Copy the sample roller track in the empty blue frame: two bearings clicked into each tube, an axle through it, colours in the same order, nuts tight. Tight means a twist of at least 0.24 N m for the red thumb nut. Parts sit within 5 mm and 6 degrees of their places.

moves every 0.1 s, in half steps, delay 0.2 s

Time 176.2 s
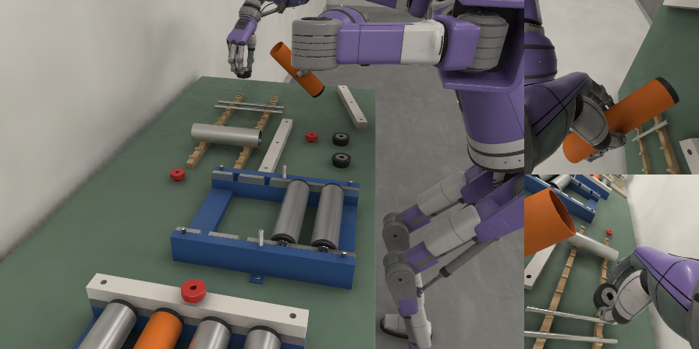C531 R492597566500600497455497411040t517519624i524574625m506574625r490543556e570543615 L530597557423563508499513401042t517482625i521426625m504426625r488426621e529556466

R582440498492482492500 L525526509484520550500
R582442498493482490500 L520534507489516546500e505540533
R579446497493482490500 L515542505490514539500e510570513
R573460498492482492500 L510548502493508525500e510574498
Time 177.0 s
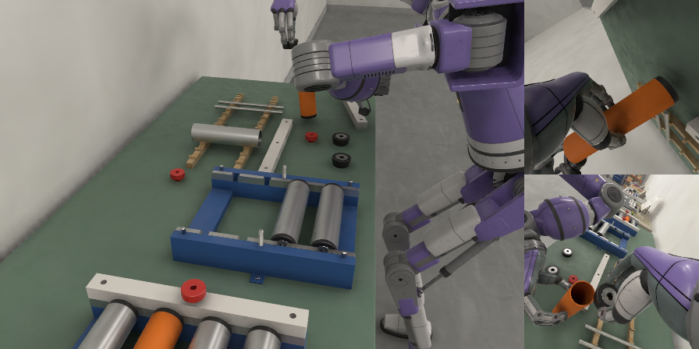C531 R523577565511599490477492403040t516519624i524573625m506574625r490543556e586538626 L536610560403516520479490403042t516482625i521426625m504426625r488426621e531572475

Le501506497
R500500500
hold
R500502500
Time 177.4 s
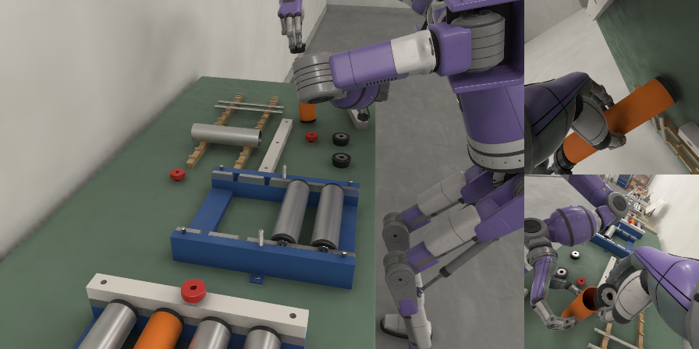C531 R527580564513599489479492403040t516519624i524573625m506574625r490543556e587540628 L536612560403516520479490403042t516482625i521426625m504426625r488426621e532576473

R507506497 Lt498476495
R514510492503500501500t499520496i499492499
R516510491
R517510493503500501500
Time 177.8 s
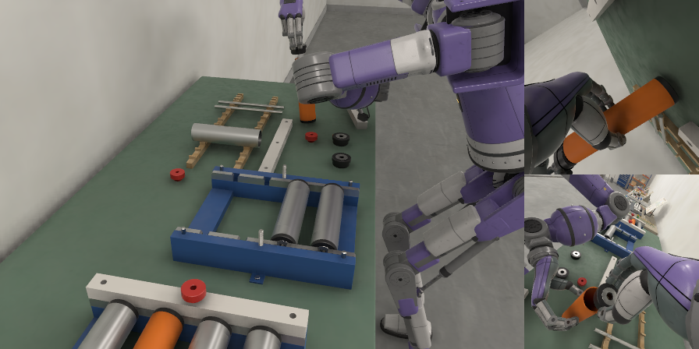C531 R528581564513599489479492403040t516519624i524573625m506574625r490543556e587540628 L536612560403516520478490403042t516482625i521426625m504426625r488426621e532576473

R511510495
R504508498
R502508499
R502508499t502521496
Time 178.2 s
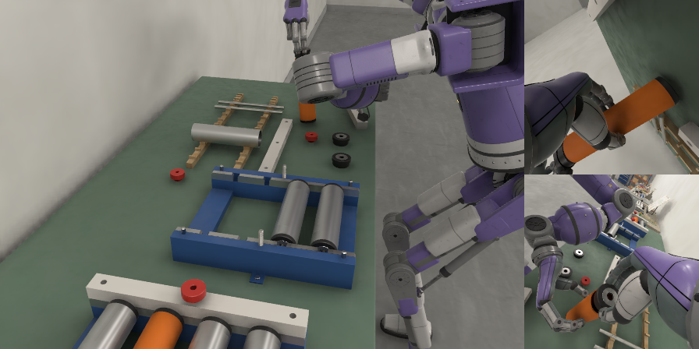C531 R531583562512599491479494402040t514519624i524573625m506574625r490543556e589540629 L536612560403516520478490403042t515482625i521426625m504425625r488426621e532576473

R502508499
R502508499
R501508497
R501510497
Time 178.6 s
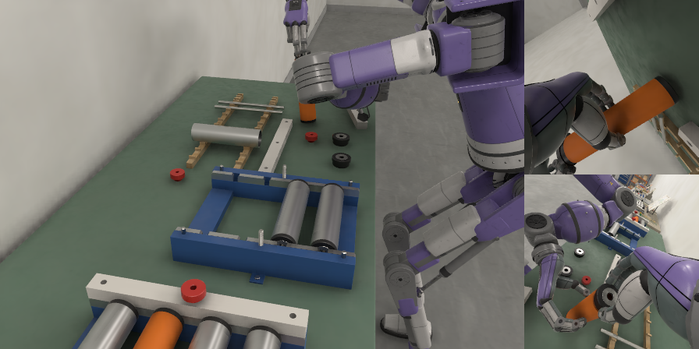C531 R531585562512599491479494402040t515519624i524573625m506574625r490543556e589541629 L536612560403516520479490403042t515482625i521426625m504426625r488426621e532576473

R502510499
R500508500
hold
hold
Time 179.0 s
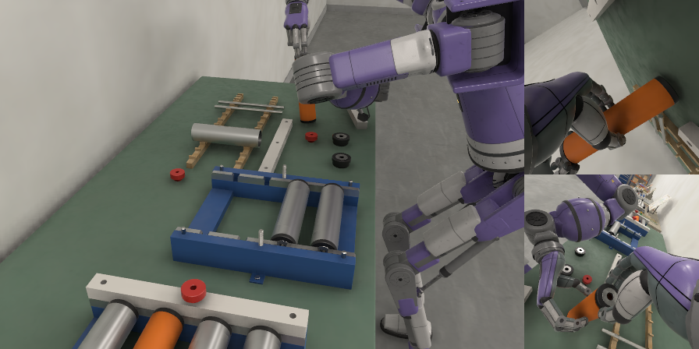C531 R531587562512599491479493402040t515519625i524573625m506574625r490543556e589542629 L536612560403516520479490403042t516482625i521426625m504426625r488426621e532576473

R502510499t502525494i498489498m500487496
R504518498t504538487i498483496m500481493
R504522498t505543484i498480495m499479492
R502526499t505544483i498479495m499478492
R503530501i498479494m499479493
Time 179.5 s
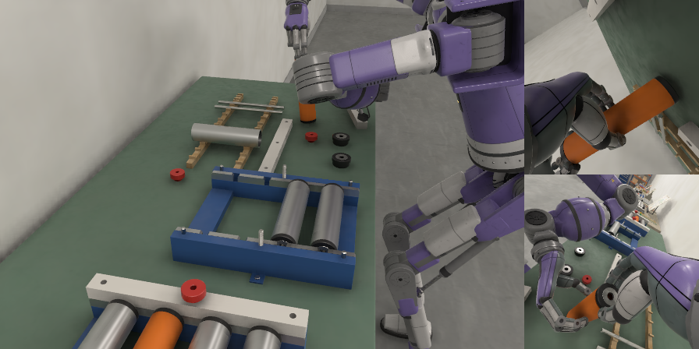C531 R531588562512599490479493403039t515519624i523573625m507573624r490543556e589542629 L536612559403516520479490403042t516483625i521426625m504426625r488426621e532576473

R503530501
R503530501
R503528503
R502520504
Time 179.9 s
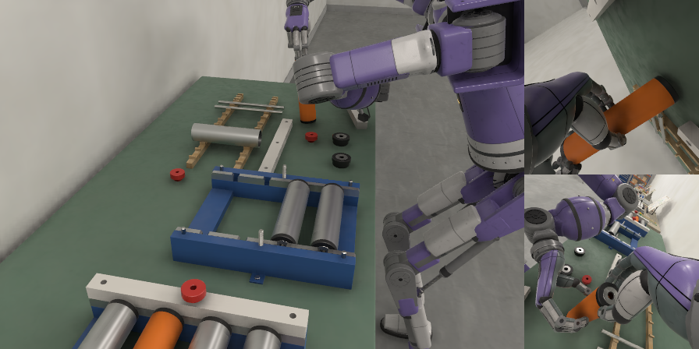C531 R531588561511599490479493403038t516519624i524572625m507573624r490543556e589543629 L536612559403516520479491403042t516483625i521426625m504426625r488427621e532576473

R500510504 Lt497476494
R497502503
R499494503
R499490503
R498488501
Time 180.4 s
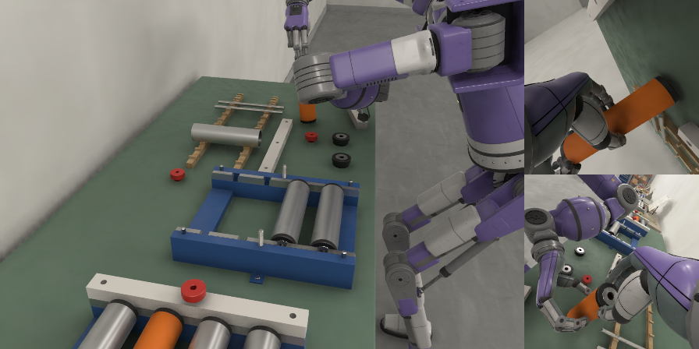C531 R531588562512599490479493402038t516519625i524572625m507573624r490543556e589542629 L536612560403516520479491403042t516483625i521426625m504426625r488426621e532576473

R498490501
hold
hold
hold
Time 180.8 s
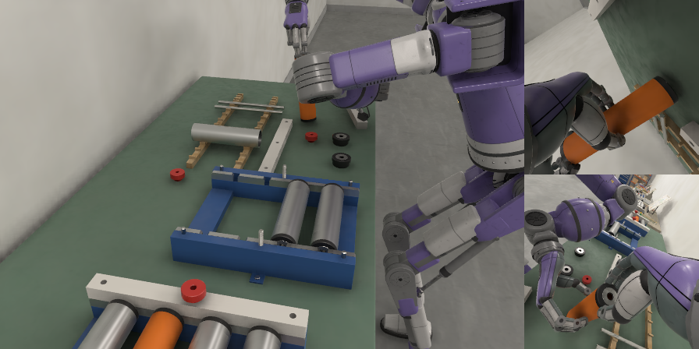C531 R531587562512599491479493402038t516519625i524572625m507573624r490543556e589542629 L536612560403516520479491403042t515483625i521426625m503426625r488426621e532576473

R500500500
R502506499t502534489i498484496m499484495
Rt501512498i499495499m500494499
Rt500499500i500501500m500501500
R500500500t500499500i500501500
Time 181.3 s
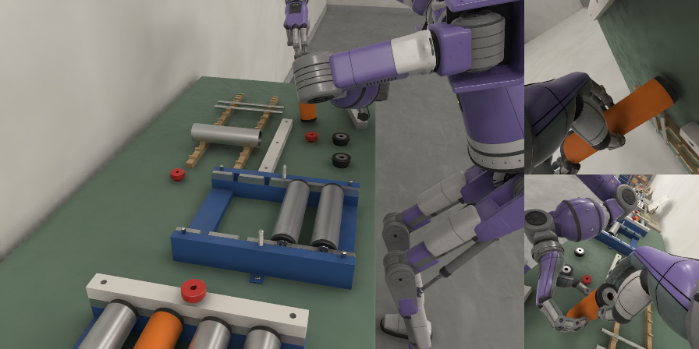C531 R531587562512599490479493402039t516519625i524572625m506573625r490543556e589542629 L536612560403516520478491403042t515482625i521426625m503426625r488426621e532576473

Rt500499500i500502500m500502500e499492498
Rt500499500i500502500m500502500
Rt500495499i500505500m500506500r500499501
Rt499493499i500508500m500508500r500499505
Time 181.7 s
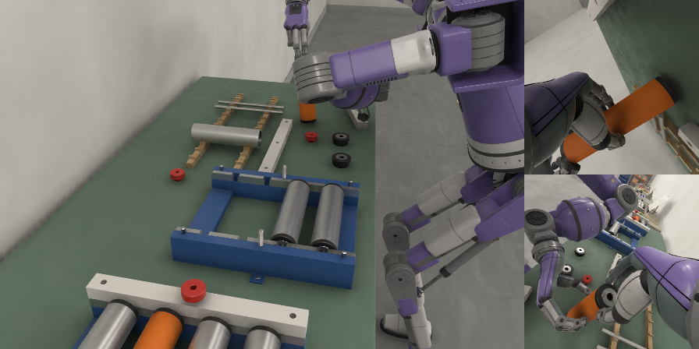C531 R531587562512599491479493402044t516516625i524574625m506575625r490543556e589542629 L536612560403516520479490403042t515482625i521426625m504426625r488426621e532576473

Rt499496499i500505500m500505500r500497506
Rt499500500i499502500m500501500r500498506
R498498501t499505500i499497500m500497500r500499506
R488484503502502499500t500511500i500491500m500492500
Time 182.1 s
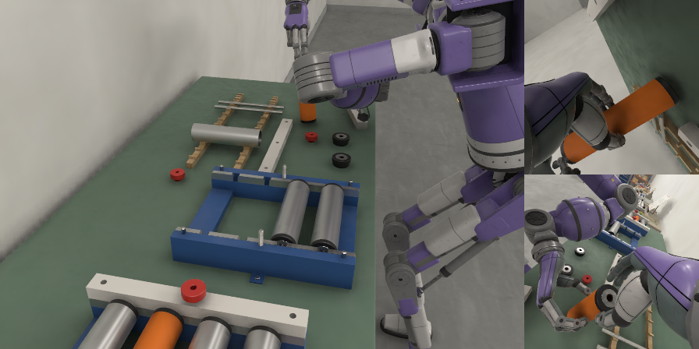C531 R531587562512599491479493402057t515510624i524581625m507582625r490541561e589541629 L536612560403516520478490403042t515482625i521426625m504426625r488426621e532576473

R473478507504504498500t500513500i500488500m500489500 L500496500
R448508511506508498500t500511500i500488500m500489500 L500480500e501504491
R427544513507510497500t500509500i500496500m500491500 L497462499499500498500e499502483
R419570515510510498500t500502500i500501500m500496500 L487438495494498492500
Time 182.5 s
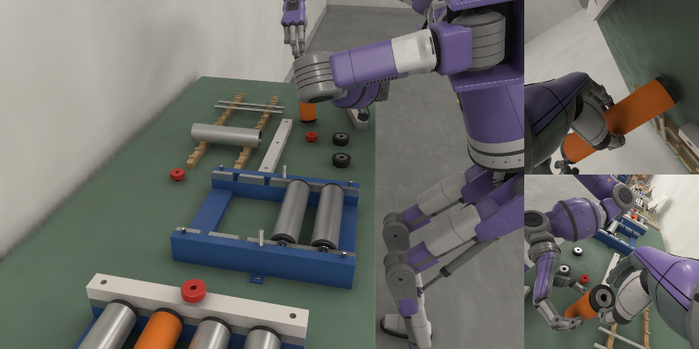C531 R527585563513599492477495403035t515522624i524571625m507573625r490540566e585540626 L536612560403516520479490403042t515482625i521426625m504426625r488426621e532576472

R416580518510510502500t500502500m500497500 L476420490487498486500
R421582524509506505500t500501500i500497500m500499500 L462420488481496475500t500476495m500507498
R427584528508500508500t501511497i499491498m500495498r500500498 L453428485478494464500
R440578532505494511500t500501500i500496500m500500501r500499500 L453446485482492462500e495418463
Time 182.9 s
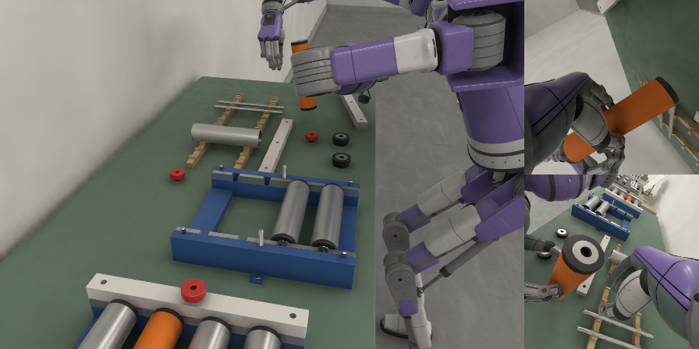C531 R511598567514599497470501405027t515526624i524570625m506567625r490540566e576544620 L533600558404523518479487403042t514482625i521426625m504425625r488426621e530570469

R454570535502488514500t500507499i500498500m500497500r500500499 L458466487488492466500e500440470
R470556532501486517500t499496501i500502501m500502501r500500501 L466480492490494472500
R482544525500488515500t500497501 L474488494493496479500
R491524515499494509500 L485494495497496488500
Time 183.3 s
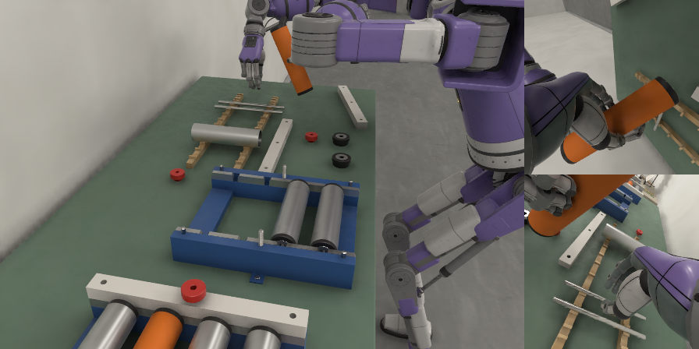C531 R498614574507600500474502403018t515531623i524564625m507564625r490540566e567554613 L524589555413549508479479405042t515482625i521426625m503426625r488426621e529553462

hold
L500498500
hold
R501502502
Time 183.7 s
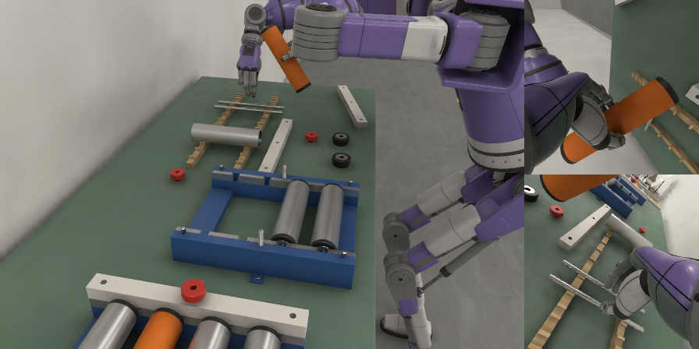C531 R495620577500600500479500402022t515529624i523565625m507566625r490540566e567558612 L520588554419558504479478405042t515482625i521426625m503426625r488426621e529550460

R501510502
R501518502
R500526500
R500532500 Lt501476495i499512498
R500532500
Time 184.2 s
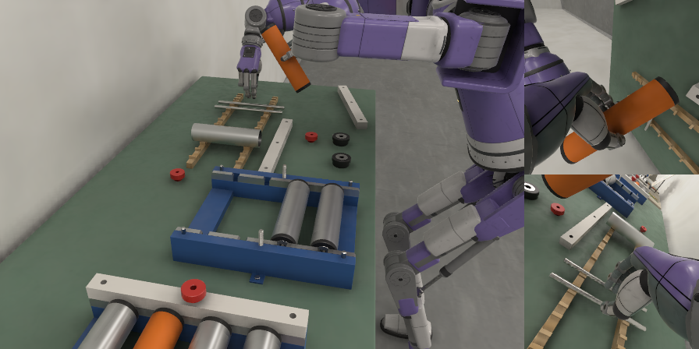C531 R495623578501600500479500402022t515529624i523565625m507566625r490540566e567560612 L520588554418558504479478405042t515482625i521426625m503426625r488426621e529550460

R500526500t500503500i500498500m500498500
R500522500i500499500m500499500
R501516502t500508498i500497499m500497499r500500498
R500508500499500503500t500501500i501500500m499500500r500501500
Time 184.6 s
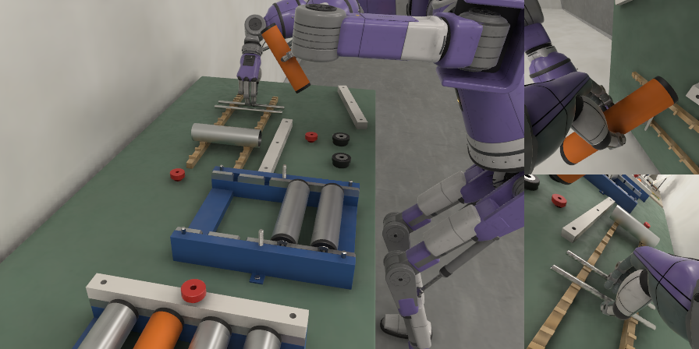C531 R495629577501600500479500402021t515529624i523565625m507565625r490540566e566563611 L520588554418558504479478405042t516482625i521425625m503425625r488426621e529550460

Rt500505499i500498500m500498500r500500499
R500500500500500500500t501508498i499496499m500496499r500500497
Rt501513496i499493498m500494498r500500497
Rt501509497i499495499r500500497
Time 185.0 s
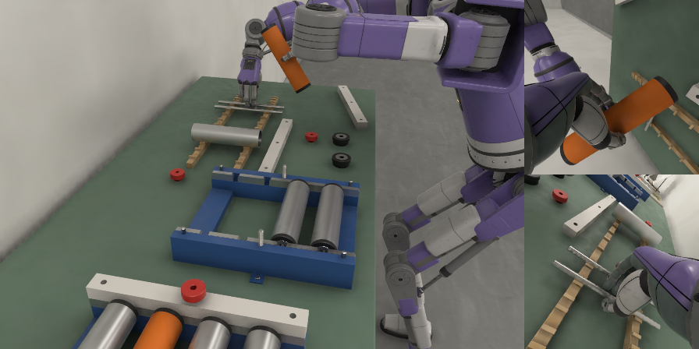C531 R495631578499600500479500402013t515535624i524562625m506563625r490540565e566564611 L520588554418558504479478405042t516482625i521425625m503425625r488426621e529550460

Rt499493502i501503502m500502502r500500503
Rt500499501i500502501m500501501
Rt501506498i500499499m500498499r500500501
Rt501515495i499493497m500493497r500500497
